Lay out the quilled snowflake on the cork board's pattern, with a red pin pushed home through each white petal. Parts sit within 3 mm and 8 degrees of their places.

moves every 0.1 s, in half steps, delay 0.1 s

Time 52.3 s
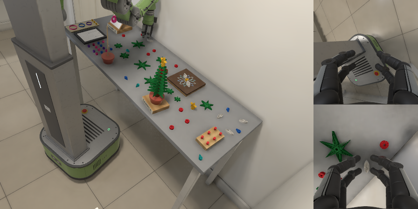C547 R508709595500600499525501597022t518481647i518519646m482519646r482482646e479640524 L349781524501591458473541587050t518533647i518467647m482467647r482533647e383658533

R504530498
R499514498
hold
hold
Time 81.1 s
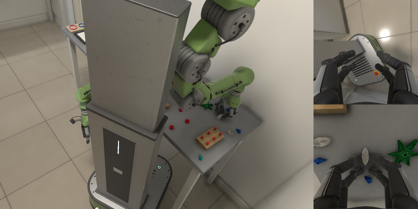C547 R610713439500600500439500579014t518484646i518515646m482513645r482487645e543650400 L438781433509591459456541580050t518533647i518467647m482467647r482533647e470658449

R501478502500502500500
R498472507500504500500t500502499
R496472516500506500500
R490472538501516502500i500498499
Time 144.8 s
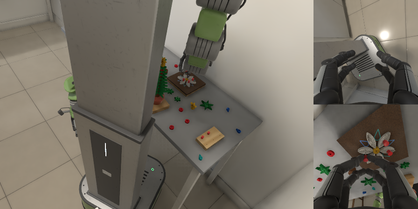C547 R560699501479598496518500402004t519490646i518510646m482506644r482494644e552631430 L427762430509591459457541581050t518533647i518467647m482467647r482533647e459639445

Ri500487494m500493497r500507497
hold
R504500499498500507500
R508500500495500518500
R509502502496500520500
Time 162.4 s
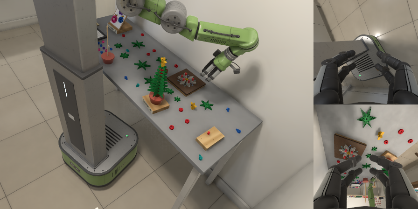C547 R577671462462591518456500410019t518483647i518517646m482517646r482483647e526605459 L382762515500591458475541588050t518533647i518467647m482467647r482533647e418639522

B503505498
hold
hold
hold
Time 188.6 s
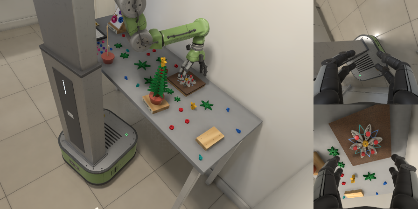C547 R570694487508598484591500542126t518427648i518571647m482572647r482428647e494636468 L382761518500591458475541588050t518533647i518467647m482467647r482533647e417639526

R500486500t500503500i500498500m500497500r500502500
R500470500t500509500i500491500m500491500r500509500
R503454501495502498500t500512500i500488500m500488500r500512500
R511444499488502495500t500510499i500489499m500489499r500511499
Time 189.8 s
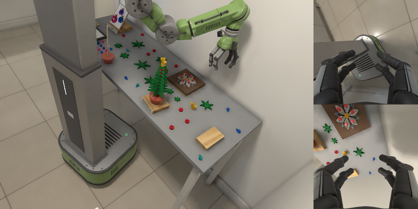C547 R600659468501600494594501534067t518454647i518536647m482536646r482464647e526622468 L382761518500591458475541588050t518533647i518467647m482467647r482533647e416638526

R537470443527498508500t500509500i500488500m500488500r500512500e551452460
R519486464516498505500t500511500i500488500m500488500r500512500e527468474
R507494484t500512500i500489500m500489500r500511500 Le502500499
R500498496502500499500t500512500i500495500m500495500r500505500
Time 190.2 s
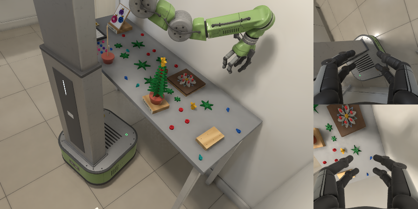C547 R606655459497600508594500535043t518465647i518524647m482524647r482476647e534614462 L382761518500591458475541588050t518533647i518467647m482467647r482533647e416638526

Rt500512500i500496500m500496500r500504500
Rt500501499i500497499r500503499
Rt500503499i500491498m500491498r500509498
Rt500505500i500499500m500499500r500501500
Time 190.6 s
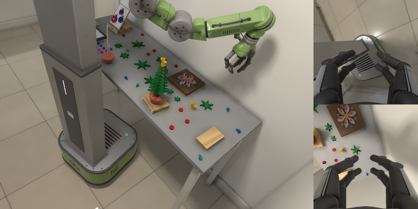C547 R606655459497600508594500535028t518475646i518518646m482519647r482482646e534614462 L382761518500591458475541588050t518533647i518467647m482467647r482533647e417639526

R497500502t500504501r500498501
R495500503t500504500
Rt500502500
Rm500501500
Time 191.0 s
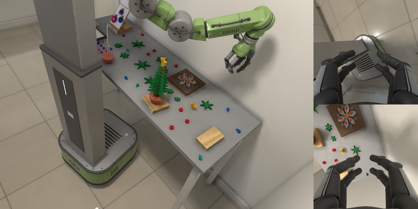C547 R606656460497600508594500535022t518480647i518518646m482518646r482482647e534614462 L382761518500591458475541588050t518533647i518467647m482467647r482533647e417639526

R497498499
hold
B496498500
B486494500
B472488499
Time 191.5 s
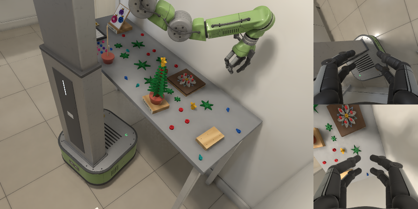C547 R606656458497600508594500535021t518481647i518518646m482518646r482481647e533614459 L381762516499590457475541588050t518533647i518467647m482467647r482533647e416639523

B459482499
B451479499
B449478499
B453480499
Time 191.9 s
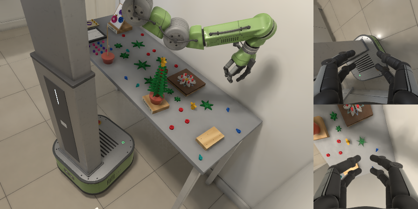C547 R599655435497600509594499534021t518481647i518518646m482518646r482481647e527614439 L376761495500591458476540588050t518533647i518467647m482467647r482533647e411639503

B462484500
B475490500
B490496500
hold
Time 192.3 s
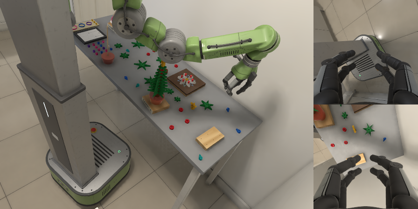C547 R596655422497600509594499534021t518481647i518518646m482518646r482481647e524614426 L372761482500591459476540588050t518533647i518467647m482467647r482533647e407639490

hold
hold
hold
hold
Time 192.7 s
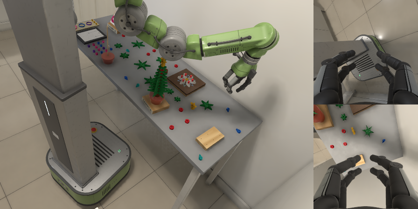C547 R597656426497600508594500534021t518481647i518518646m482518646r482481647e524614427 L373762484499591458476541588050t518533647i518467647m482467647r482533647e408639491

hold
hold
hold
hold
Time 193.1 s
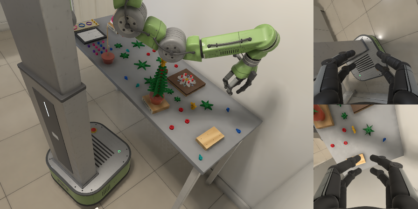C547 R596656423497600509594500534021t518481647i518518646m482518646r482481647e524614427 L373761483500591458476540588050t518533647i518467647m482467647r482533647e408639491

L498502501
R497496499e502502499 L498508501e500508500
Re502506499 L499516498e502516499
Re503508501 L499522498e502524499
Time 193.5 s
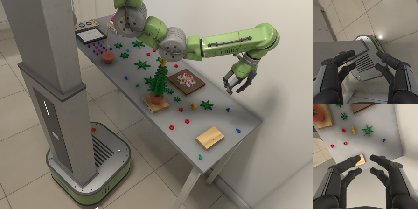C547 R596655424497600508594500534021t518481647i518518646m482518646r482481647e524614427 L373763483499591458475541588050t518533647i518467647m482467647r482533647e407639491

Re504508500 L499528498e502530499
Re504510500 L498534501e502536499
Re504510500 L498538501e502538499
Re504508500 L498540501e502540499
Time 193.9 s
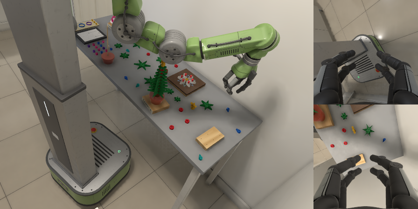C547 R596655424497600508594500534021t518481647i518518646m482518646r482481647e525617427 L373770483499591458476541588050t518533647i518467647m482467647r482533647e408648491

Re504508500 L500538500e502540499
Re503504501 L500536500e502538499
Re502500499 L500534500e500534500
Re500500500 L497530499e500530500
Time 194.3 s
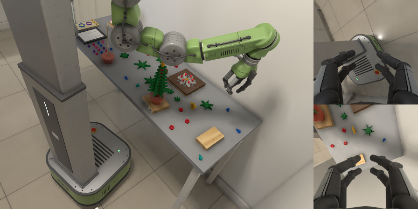C547 R596655424497600508594500534021t518481647i518518646m482518646r482481647e526618427 L373778483500591458476541588050t518533647i518467647m482467647r482533647e408656491

R498500501e500500500 L497522499e500522500
L498514501e500514500
hold
hold
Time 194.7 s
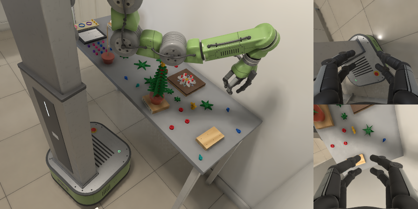C547 R596655424497600508594500534021t518481647i518518646m482518646r482481647e526618427 L373782483499591458476541588050t518533647i518467647m482467647r482533647e408659491

hold
R497500499
hold
R497500499
R493506492
R486516480503500501500e488506491
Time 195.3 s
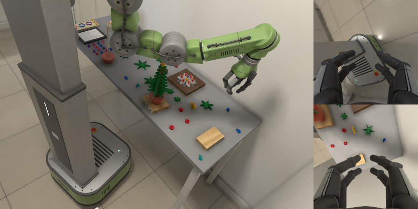C547 R596656423497600508594500534021t518481647i518518646m482518646r482481647e525619426 L373782483499591458476541588050t518533647i518467647m482467647r482533647e408659491

R475538464505500502500e477512483
R465562446508502502500e468520479
R456582430509502504500e466532473
R453588421511502503500e470538471
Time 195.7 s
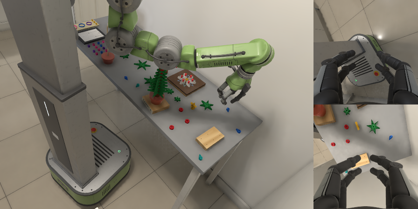C547 R591666415496599513594500534021t518481647i518518646m482518646r482481647e521621424 L373782483499591458476541588050t518533647i518467647m482467647r482533647e407659491

R451590417512500505500
R449588414512500505500
R448584412511502503500
R447580410512500505500
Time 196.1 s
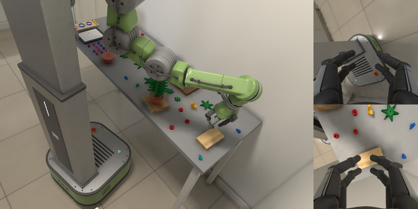C547 R579688395492597524594500533021t518481647i518518646m482518646r482481647e515631415 L373782483499591458476541588050t518533647i518467647m482467647r482533647e408659491

R450570416512500505500
R456560422511500503500
R468544442508498502500
R480528468
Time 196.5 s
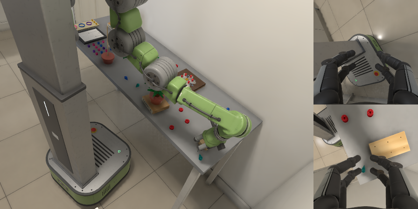C547 R570700379489594532594500533021t518481647i518518646m482518646r482481647e516632407 L373782483500591458476541588050t518533647i518467647m482467647r482533647e408659491

R490514487
hold
hold
R498498501500500500500
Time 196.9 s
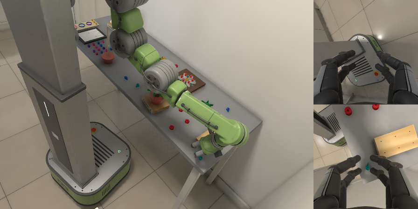C547 R569703377489594532594500534021t518481647i518518646m482518646r482481647e516633404 L373782483500591458476541588050t518533647i518467647m482467647r482533647e408659491

hold
hold
R501504502
R505514502
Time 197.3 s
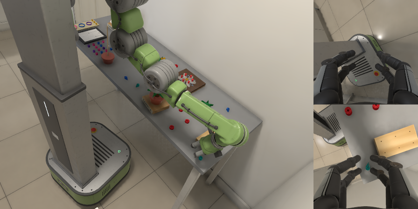C547 R569704377489594532594500534021t518481647i518518646m482518646r482481647e516633404 L373782483499591458476541588050t518533647i518467647m482467647r482533647e408659491

R507526501
R504534500
R503530501
R500520500
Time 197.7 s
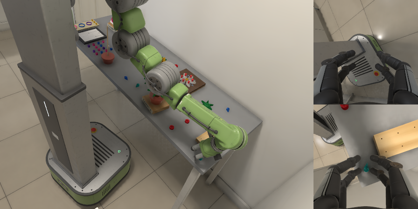C547 R570709377488594533594500534021t518481647i518518646m482518646r482481647e518634403 L373782483499591458476541588050t518533647i518467647m482467647r482533647e408659491

R498510501
hold
R498502501500500500500
hold
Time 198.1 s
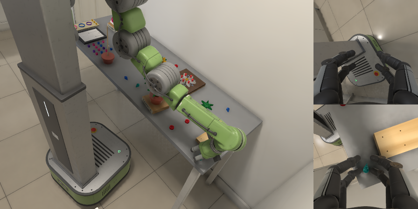C547 R570711376489594532594500534021t518481647i518518646m482518646r482482646e519635402 L372782483500591458476541588050t518533647i518467647m482467647r482533647e408659491

Rt500502500i500498500m500499500r500502500
Rt500505500i500496500m500496500r500504500
R498500501
Rt500502500m500498500r500502500
Rt500502499i500497499m500497499r500503499
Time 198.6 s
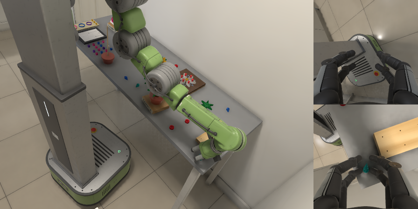C547 R570711376488594532594500534014t518485647i518515646m482516646r482484646e519635402 L373782483500591458476541588050t518533647i518467647m482467647r482533647e408659491

Rt500502499i500497499m500497499r500503499
hold
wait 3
R498488501
R497474499
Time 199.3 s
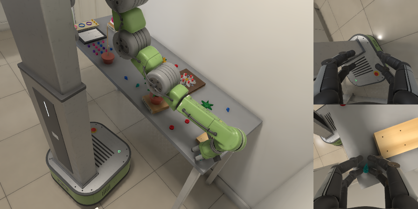C547 R570711376488594532594500534008t518488646i518512645m482514646r482486646e518635403 L373782483500591458476541588050t518533647i518467647m482467647r482533647e408659491

R496460493500498500500
R491452484500494500500
R488444463500488500500
R489438444500486500500
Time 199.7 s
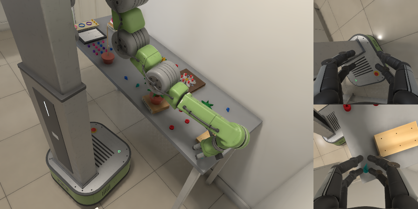C547 R570704375488594532593500536008t518488646i518512645m482514646r482486646e518632402 L373782483499591458476541588050t518533647i518467647m482467647r482533647e408659491

R493422438500486500500
R495408443501488502500
R497408458501492502500
R496418472
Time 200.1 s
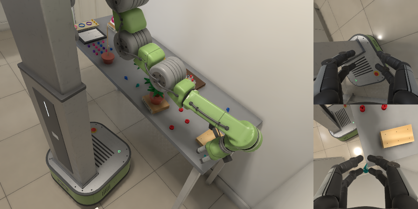C547 R568688362485594531590500545008t518488646i518512645m482514646r482486646e521622395 L373782483499591458476541588050t518533647i518467647m482467647r482533647e408659491

R495442487
R497464495
R498484501
hold
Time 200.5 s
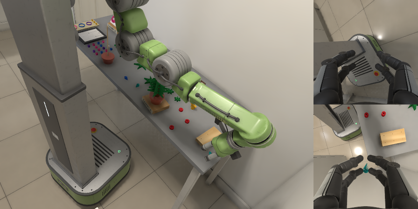C547 R567675358485594531589500546008t518488646i518512645m482514646r482486646e522613392 L373782483500591458476541588050t518533647i518467647m482467647r482533647e408659491

hold
hold
R498498501
hold
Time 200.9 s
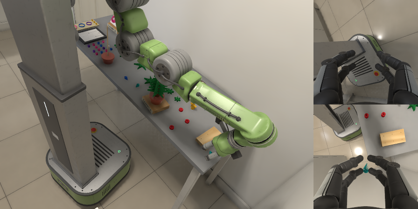C547 R568674358484594531589500546008t518488646i518512645m482514646r482486646e522612392 L373782483500591458476541588050t518533647i518467647m482467647r482533647e408659491

B503501504
B510504515
B521509531
L500502504 B532514546
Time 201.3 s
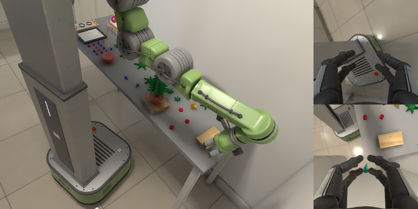C547 R572675367483594531587499550008t518488646i518512645m482514646r482486646e525612401 L372781484502591459472540587050t518533647i518467647m482467647r482533647e407659494

B540517558
B545520566
B548521570
B547521568
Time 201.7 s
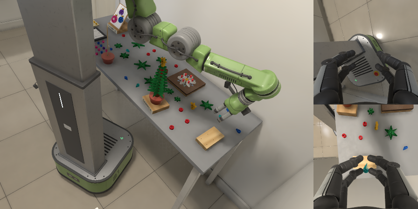C547 R588674410478594527577500563008t518488646i518512645m482514646r482486646e534612429 L371782492508591459458541581050t518533647i518467647m482467647r482533647e404659505

B542519563
B535516553
B527512540
B516507524
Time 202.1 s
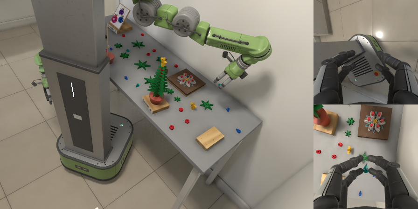C547 R595674460473594522564500577008t518488646i518512645m482514646r482486646e540612474 L367782500516591461443541572050t518533647i518467647m482467647r482533647e397659520

B506503509
hold
hold
hold
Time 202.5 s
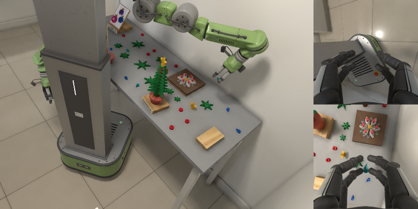C547 R596674464473594522563500578008t518488646i518512645m482514646r482486646e540612477 L367782500516591461442541571050t518533647i518467647m482467647r482533647e396659522

hold
hold
hold
hold
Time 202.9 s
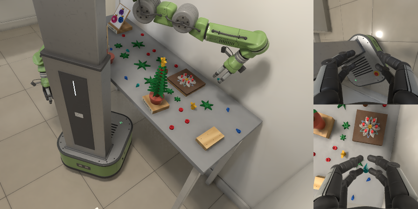C547 R596674464473594522563500578008t518488646i518512645m482514646r482486646e540612477 L367782500516591461442541571050t518533647i518467647m482467647r482533647e396659521

hold
R495502511
R489510527500502500500
R475528551
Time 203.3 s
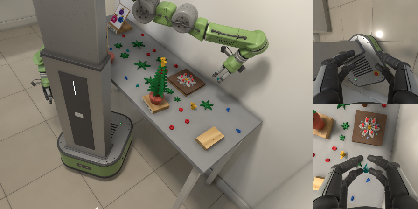C547 R595675466473594522564500577008t518488646i518512645m482514646r482486646e539614478 L367782500516591461442541571050t518533647i518467647m482467647r482533647e396659521

R459548570500502500500
R440558582
R426560588
R414554587
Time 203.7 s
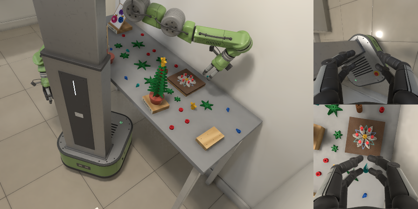C547 R583687483474594522564500577008t518488646i518512645m482514646r482486646e525626488 L367782500516591461442541571050t518533647i518467647m482467647r482533647e396659521

R408546586
R404534582502498500500
R403524578502496500500
R418516564
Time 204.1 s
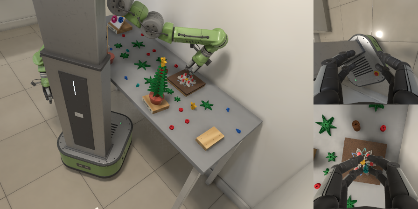C547 R566694499474594521563500577008t518488646i518512645m482514646r482486646e508634494 L367782500516591461442541571050t518533647i518467647m482467647r482533647e396659521

R440512548500498502500e443508510
R468516525e472502505
R489520509
R498514502
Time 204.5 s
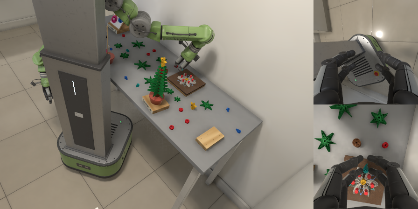C547 R555698507474594521562500578008t518488646i518512645m482514646r482486646e495637496 L367782500517591461442541571050t518533647i518467647m482467647r482533647e396659521

hold
hold
hold
R498506500
R496516502
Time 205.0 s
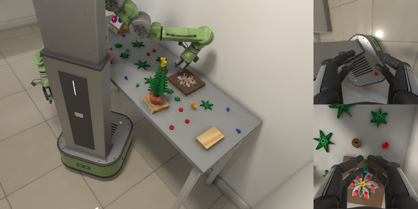C547 R555699508473594521562500578008t518488646i518512645m482514646r482486646e495637496 L367782500516591461442541571050t518533647i518467647m482467647r482533647e396659521

R496524502
R496526502502498500500
R498524502
R498518500
